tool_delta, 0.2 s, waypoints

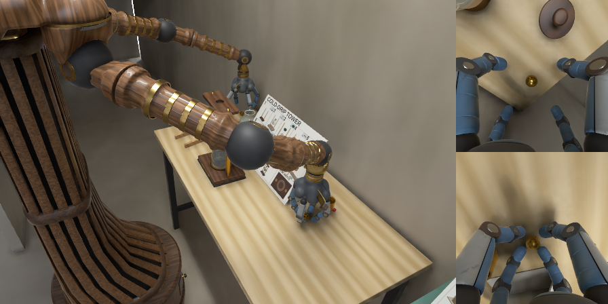R 296 904 877, 0 100 0, -80 0 60, 42, tips 0 -30 179, 31 0 179, -1 31 179, -30 0 179. L 83 870 1666, 0 100 0, -92 0 -40, 126, tips 0 73 179, 73 1 178, 0 -72 178, -72 0 179. Base. Camera 1642, 0 58 82, 100 0 0

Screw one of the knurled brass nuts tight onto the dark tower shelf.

R500501504500500500505t500498501i500499501m499502501r498500500 L500499500501499500501i500500500m499499500r500500500 B500500500
